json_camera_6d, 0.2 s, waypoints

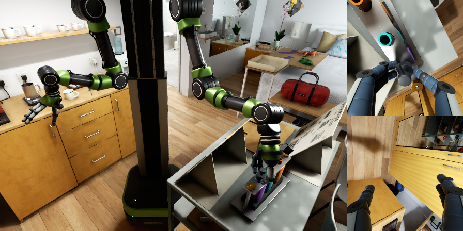R -644 30 988, -44 90 2, -29 -12 -95, 126, tips 0 -75 146, 12 74 147, -12 74 147. L 321 220 748, 0 84 55, 6 54 -84, 31, tips 0 24 145, 12 -23 146, -12 -24 146. Base. Camera 744, 0 -85 -53
{"right": {"position": [-0.644, 0.030, 0.988], "rotation": [0.848, 0.428, -0.313, -0.289, -0.123, -0.949], "gripper": 0.126, "thumb": [0.000, -0.075, 0.146], "index": [0.012, 0.074, 0.147], "middle": [-0.012, 0.074, 0.147]}, "left": {"position": [0.321, 0.220, 0.748], "rotation": [0.998, -0.030, 0.055, 0.062, 0.544, -0.836], "gripper": 0.031, "thumb": [0.000, 0.024, 0.145], "index": [0.012, -0.023, 0.146], "middle": [-0.012, -0.024, 0.146]}, "base": [0.000, 0.000, 0.000]}

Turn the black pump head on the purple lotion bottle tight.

{"right": {"position": [-0.644, 0.030, 0.988], "rotation": [0.848, 0.427, -0.314, -0.289, -0.123, -0.949], "gripper": 0.126, "thumb": [0.000, -0.075, 0.146], "index": [0.012, 0.074, 0.147], "middle": [-0.012, 0.074, 0.147]}, "left": {"position": [0.320, 0.221, 0.746], "rotation": [0.999, 0.014, -0.031, -0.034, 0.533, -0.845], "gripper": 0.023, "thumb": [0.000, 0.019, 0.145], "index": [0.012, -0.019, 0.146], "middle": [-0.012, -0.020, 0.146]}, "base": [0.000, 0.000, 0.000]}
